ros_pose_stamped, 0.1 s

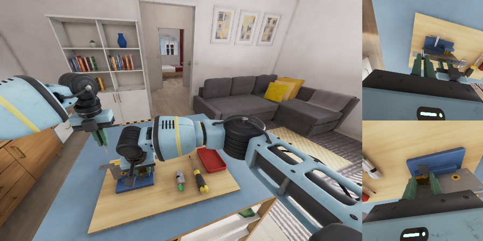R 550 25 76, 25 -2 -97, 4 100 -1, 32. L 614 145 212, 0 0 -100, -6 -100 0, 8. Base. Camera 194 -27 509, 82 -26 -51, -30 -95 0
right_pose: {position: {x: 0.5498, y: 0.0248, z: 0.0760}, orientation: {x: 0.019, y: 0.992, z: -0.006, w: 0.125}}
right_gripper: {position: 0.0323}
left_pose: {position: {x: 0.6143, y: 0.1454, z: 0.2117}, orientation: {x: 1.000, y: -0.028, z: 0.002, w: 0.001}}
left_gripper: {position: 0.0078}
base: {forward: 0.0000, left: 0.0000, turn_left: 0.000}

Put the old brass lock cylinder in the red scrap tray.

right_pose: {position: {x: 0.5479, y: 0.0254, z: 0.0760}, orientation: {x: 0.019, y: 0.992, z: -0.006, w: 0.125}}
right_gripper: {position: 0.0000}
left_gripper: {position: 0.0000}
base: {forward: -0.0001, left: 0.0000, turn_left: 0.000}
